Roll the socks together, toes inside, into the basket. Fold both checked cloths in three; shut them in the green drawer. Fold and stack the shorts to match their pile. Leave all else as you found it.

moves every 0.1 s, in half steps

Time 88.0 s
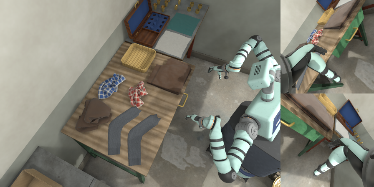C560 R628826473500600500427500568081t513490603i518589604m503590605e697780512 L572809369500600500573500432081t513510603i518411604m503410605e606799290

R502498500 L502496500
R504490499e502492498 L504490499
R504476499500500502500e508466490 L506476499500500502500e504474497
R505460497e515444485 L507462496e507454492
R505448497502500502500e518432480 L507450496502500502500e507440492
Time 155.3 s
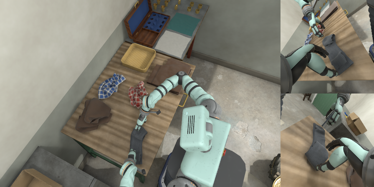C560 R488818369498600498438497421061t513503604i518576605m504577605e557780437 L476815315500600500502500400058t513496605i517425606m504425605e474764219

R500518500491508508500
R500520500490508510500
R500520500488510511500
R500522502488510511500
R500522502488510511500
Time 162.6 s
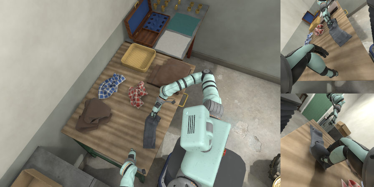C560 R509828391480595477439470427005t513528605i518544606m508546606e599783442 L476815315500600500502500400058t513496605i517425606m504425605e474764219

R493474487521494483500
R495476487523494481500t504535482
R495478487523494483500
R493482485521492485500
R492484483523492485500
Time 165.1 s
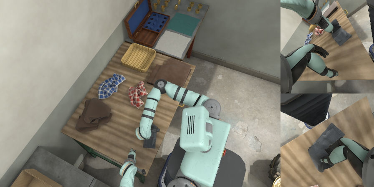C560 R501821363520558579485582444005t513525606i518542605m503543605e520756405 L476815315500600500502500400058t513496605i517425606m504425605e474764219

R499518478512492498500
R501516487508494498500
R504514499
R504512511498498502500
R506510521496498503500
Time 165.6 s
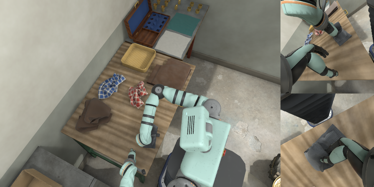C560 R500826361516552584489586450005t513525606i518542605m503543605e518759400 L476815315500600500502500400058t513496605i517425606m504425605e474764219

R506508521
R506504517498500500500
R504502511
hold
hold
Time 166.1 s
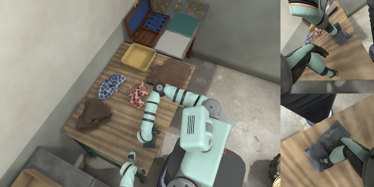C560 R501828364516553583489585448005t513525606i518542605m503543605e519760404 L476815315500600500502500400058t513496605i517425606m504425605e474764219

hold
R502494498498500500500t504537483i497479489m501490495
R501494496t502523492i499494497m500500499
R501494496496500501500t500504498i500510500m500511500
R501494496t500495499i500516500m500515500
R503494495498500500500t500493499i500516499m501514500
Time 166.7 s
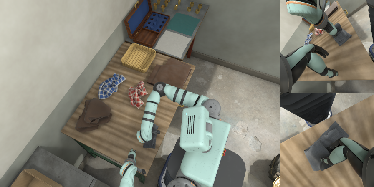C560 R501827363516555582489583446013t513525605i518551606m503552605e520760404 L476815315500600500502500400058t513496605i517425606m504425605e474764219

R503494495496500501500t500492499i500513498
R501494496496500501500t500497500i500504500m500503501
R501494496496500501500i500499500
Rt500501500m500499500
Rt500501500i500498500
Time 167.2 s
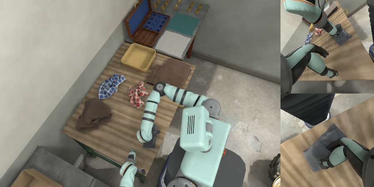C560 R500826362515558580489582443027t513519604i518559605m504559605e520760405 L476815315500600500502500400058t513496605i517425606m504425605e474764219

hold
hold
R501494494496500501500t500494500i500506500m500506500
R499490486492500502500t500488500i500512500m500512500
R499486484490500502500t500483500i500516500m500516500
R501482485486500503500t500483500i500517500m500516500e507510513
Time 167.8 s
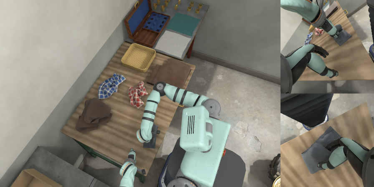C560 R500824359515563576488578438054t513507605i518572605m504573605e520760405 L476815315500600500502500400058t513496605i517425606m504425605e474764219

R502474491478500505500i500511500
R502468500475500505500
R503464504475500505500
R503468504475500505500
R503476504473502506500
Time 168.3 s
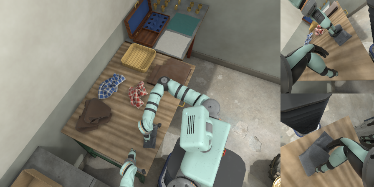C560 R500817358511580559484560422070t513498604i518581605m504580605e526762415 L476815315500600500502500400058t513496605i517425606m504425605e474764219

R503484505473502506500
R504488511475502507500
R506492517475504507500
R507492523475504505500
R508494527475504505500
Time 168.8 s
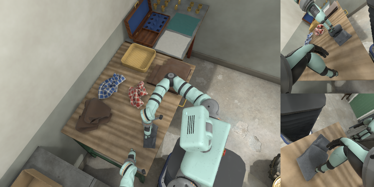C560 R500815361507593537479537410070t513498605i518581605m504581605e537768427 L476815315500600500502500400058t513496605i517425606m504425605e474764219

R509494533475506507500
R510494537475504507500
R511496541475504505500e569536535
R511496545475504505500
R512496547475504507500
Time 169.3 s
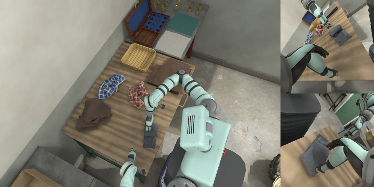C560 R502814372502599512473512404070t513498605i518581605m504581605e556777437 L476815315500600500502500400058t513496605i517425606m504425605e474764219

R511498543479504506500
R509498535484504503500
R508498527488502502500
R505498513492500502500
hold
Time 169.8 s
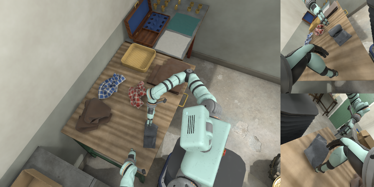C560 R504814379499600499471499404070t513498605i518581605m504581605e569780441 L476815315500600500502500400058t513496605i517425606m504425605e474764219

hold
R502498500
hold
R504498501500504500500
R509498502498510502500
R514500507496516503500
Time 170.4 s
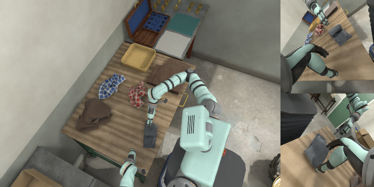C560 R505815379498600499466498406070t513498605i518581605m504581605e570780442 L476815315500600500502500400058t513496605i517425606m504425605e474764219

R519500510495522503500
R519500512493526506500
R521502512493528506500
R521504512493530504500
R519504510493532504500
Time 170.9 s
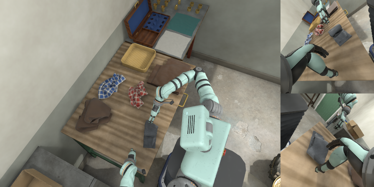C560 R510816383493600493442491419070t513498605i518581605m504581605e584779444 L476815315500600500502500400058t513496605i517425606m504425605e474764219

R518504508493532506500
R518506506493530506500
R515506503493530506500
R514506499493532506500
R514506497493532508500
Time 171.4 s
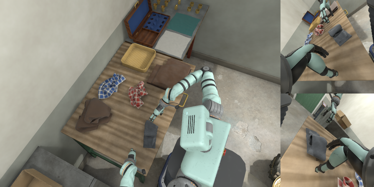C560 R513818384485598490421482441070t513498605i518581605m504581605e597778444 L476815315500600500502500400058t513496605i517425606m504425605e474764219

R511506496496530509500
R507504486498524511500e527600466
R507502492500518508500e528656437
R505500505e518602451
R503500504500502500500e505534483
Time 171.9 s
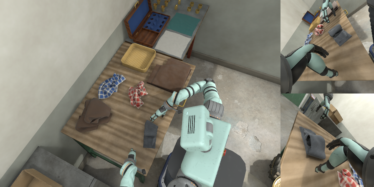C560 R515819383478597490414476455070t513498605i518581605m504581605e605800435 L476815315500600500502500400058t513496605i517425606m504425605e474765219

hold
hold
hold
R500496498500496500500t500501500i500499500
R495498497500490502500t500508501i500495501m500497500
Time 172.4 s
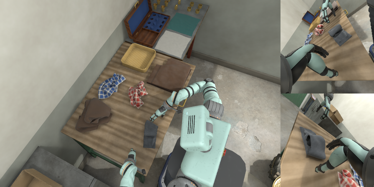C560 R514819382478597490415476453069t513498605i518580605m504580605e604801435 L476815315500600500502500400058t513496605i517425606m504425605e474764219

R489498494498484502500t500502500i500498500m500498500
R486498493498480500500t500507501i500495501m500497500
R484500493498478500500t500498500i500501500m499500500
R484502493498478502500m500501500
R486500493498476502500t500497499i500502499m500501500
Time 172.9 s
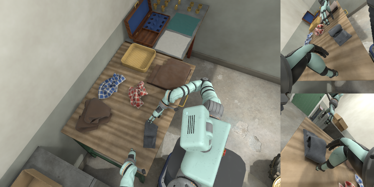C560 R510820381479597485425474439064t513502605i518577606m503578605e599800436 L476815315500600500502500400058t513496605i517425606m504425605e474764219

R488500492498476500500
R488502492496476501500
R488504492496476503500
R490504492498476502500
R491506494498476500500
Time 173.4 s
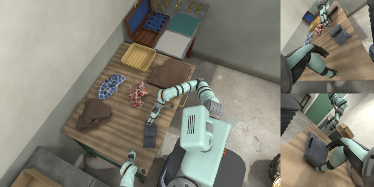C560 R506822379482596478442472424066t513500604i518578605m503579605e591801436 L476815315500600500502500400058t513496605i517425606m504425605e474764219

R492506493498476500500
R494506493498476502500
R494506493496480503500
R497508495495484503500
R499512494491490504500
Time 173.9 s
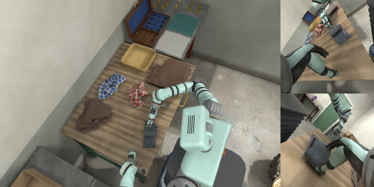C560 R504825377486594470460467415066t513500604i518578605m503579605e585803434 L476815315500600500502500400058t513496605i517425606m504425605e474764219

R501518494489496504500
R501520496487500507500
R502520498487502507500
R500518498491502506500
R500512498495500503500
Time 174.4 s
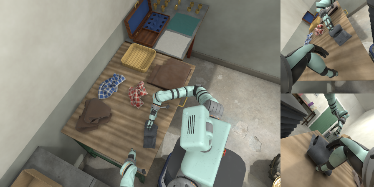C560 R504830375481590460462456419066t513500604i518578605m503579605e588811430 L476815315500600500502500400058t513496605i517425606m504425605e474764219

R502504498
hold
hold
R502500502498500502500t500506500i500494500m500495500
R503500504496500503500
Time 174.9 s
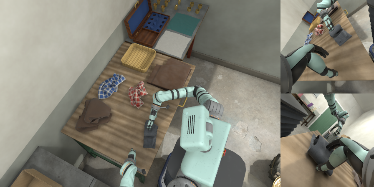C560 R504831376480589459463454419061t513503604i518575605m503576605e589812429 L476815315500600500502500400058t513496605i517425606m504425605e474764219

R503500504495500503500t500506500i500494500m500495500
R502500502495500503500t500505500i500494500m500495500
R502500500496500501500t500505500i500494500m500495500
R502500498496500501500t500505500i500495500m500495500
R502500498495500503500t500505500i500495500m500495500
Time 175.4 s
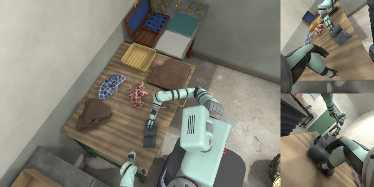C560 R504832376479587455463450421045t513511604i518567605m504569605e590813427 L476815315500600500502500400058t513496605i517425606m504425605e474764219

R502500500495500503500t500504500i500495500m500495500
R502500500496500503500t500504500i500495500m500495500
R502502500496500503500t500504500i500495500m500495500
R502502498496500501500t500504500i500495500m500495500
R502502498496500501500t500503500i500495500m500495500
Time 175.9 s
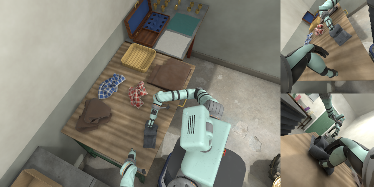C560 R504832376477584451464446424031t513517604i518560605m504561605e591815426 L476815315500600500502500400058t513496605i517425606m504425605e474764219

R502502498495500503500t500504500i500495500m500495500
R500502500495500503500i500495500m500495500
R500502500496500503500t500503500i500495500m500495500
R502502498496500503500t500503501i500495500m500494500
R502502498496500503500i500495500m500494500
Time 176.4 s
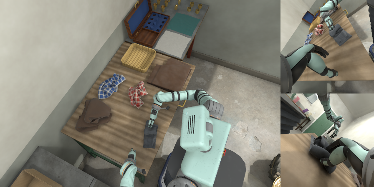C560 R504833375475581448466442426018t513523604i518553606m504554606e592817424 L476815315500600500502500400058t513496605i517425606m504425605e474764219

R502502498496500501500t500503501i500494500m500494500
R502504498494500501500t499504500i500494500m500494500
R502504498495500503500t500505500i500493500m500494500
R499504496496500503500t500505500i500493499m500493499
R499502494496500503500t500501500i500491499m500492499
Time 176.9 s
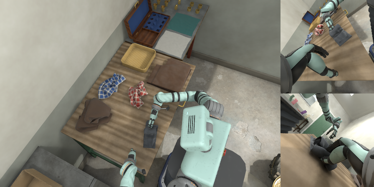C560 R504833375474579444467438429008t513527605i518548607m503548607e592818422 L476815315500600500502500400058t513496605i517425606m504425605e474764219

R498502492496500503500t500502499i500495498m500495498
R498504492496500501500t501515495i499487495m500493496
R499504494t503527489i498480491m501489494
Rt505535482i497475487m501486492
Rt505534483
hold
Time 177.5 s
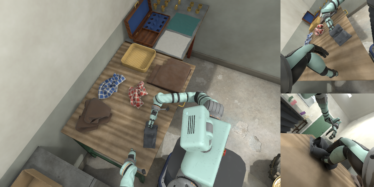C560 R503834374473577442467436430004t512529605i517544606m503546606e592820421 L476815315500600500502500400058t513496605i517425606m504425605e474765219

hold
Rt505534482
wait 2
R500494502504498499500
R501488506509498496500i498476487
R502486510511498496500
R505486515513498495500
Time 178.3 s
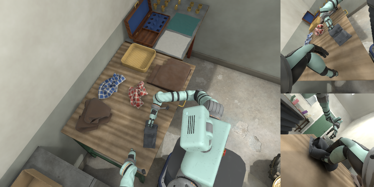C560 R503832376476581446467441427003t512529605i517543606m503545606e591817424 L476815315500600500502500400058t513496605i517425606m504425605e474765219

R506488519511498496500m501487493
R506490521509496496500
R505492523509496496500m500487493
R504494528507498496500
R504494530507498496500
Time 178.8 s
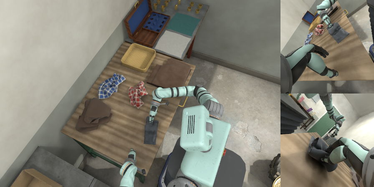C560 R504830382480586453467449421003t512528605i517542605m507544605e590811429 L476815315500600500502500400058t513496605i517425606m504425605e474764219

R504494530509498496500
R504494530509498496500
R505496532507498496500
R505496532508496498500
R502496530508498498500
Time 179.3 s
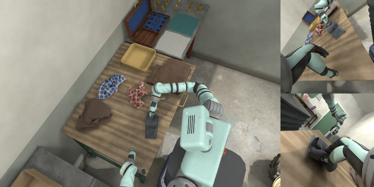C560 R505830391484590460467457416002t512528605i517542605m507544605e590806433 L476815315500600500502500400058t513496605i517425606m504425605e474764219

R501496526505498497500
R502496520504498497500
hold
R502498502
hold
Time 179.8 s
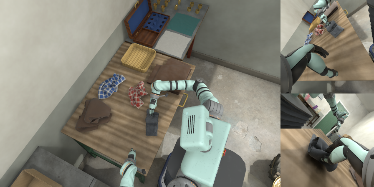C560 R505830396486591462467459415002t512528605i517542605m507544605e589803434 L476815315500600500502500400058t513496605i517425606m504425605e474764219

hold
R501494496506500499500
R501488494512498498500
R500482492517498494500
R500482490523498491500
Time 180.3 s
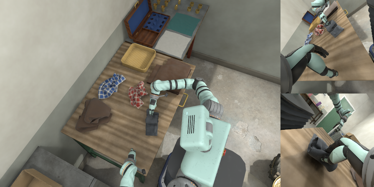C560 R505828395489595472467470411002t512528605i517542605m507544605e587800436 L476815315500600500502500400058t513496605i517425606m504425605e474764219

R499480486525496491500
R499478484527496490500
R499480484527496490500
R499482484527496490500
R500484482527494492500
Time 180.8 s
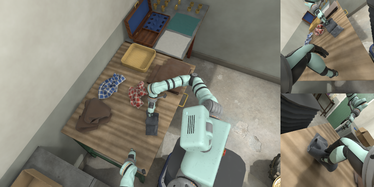C560 R505823392499600497469497405002t513528605i517542605m507543605e579791440 L476815315500600500502500400058t513496605i517425606m504425605e474764219

R500486482527494492500
R500486480527496492500t505535482
R499486478527496492500
R499488478527494492500e447482493
R499490478527494492500
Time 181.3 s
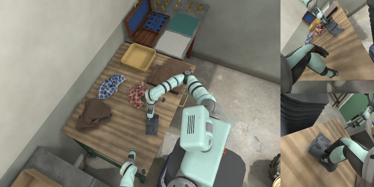C560 R505821387505597523475524406002t513528605i517541605m507543605e566784440 L476816315500600500502500400058t513496605i517425606m504425605e474764219

R499490476527494492500
R499490476527494492500
R501494473527494492500
R501496473527496494500
R501496473527496494500
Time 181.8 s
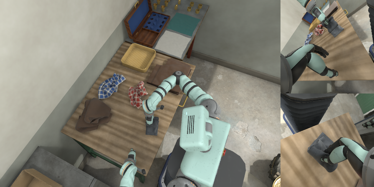C560 R504820381510587549481550415002t513527605i517541605m507543604e551776435 L476815315500600500502500400058t513496605i517425606m504425605e474764219

R500498471527494494500
R500502469527492494500
R502504469527494494500m498490495
R501504467528494496500
R501504467526494497500t505536481
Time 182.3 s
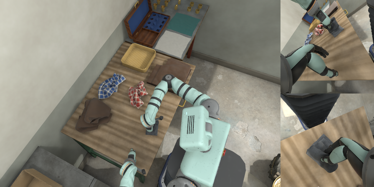C560 R504820373510570571489571431002t512527605i517541605m502541604e534769424 L476815315500600500502500400058t513496605i517425606m504425605e474764219

R502506469526494497500t505537481i498478488m502490495
R500508471524494497500
R501510473518496496500t505538481m502490495
R501512475514496497500e473506461
R502514479512496499500
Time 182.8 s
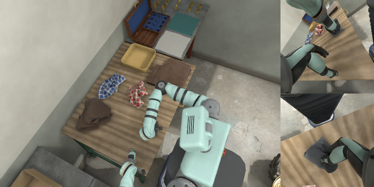C560 R503823366509556583494583445002t512526605i517540605m503541604e523765410 L476815315500600500502500400058t513496605i517425606m504425605e474764219

R503516483510496500500m501489494
R501514485508498500500
R502508489506498501500t505539480
R503504495
R502498500500500500500i497479487
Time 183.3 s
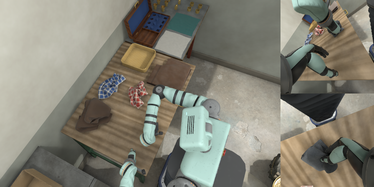C560 R503827363507549587495587451002t513526606i517540605m503541604e519766403 L476815315500600500502500400058t513496605i517425606m504425605e474764219

hold
hold
R502498500498500500500t504539481i497479488
R502496498496500501500t503532486i498485492m501494496
R504496497496500501500t501514495i500503499m500506499
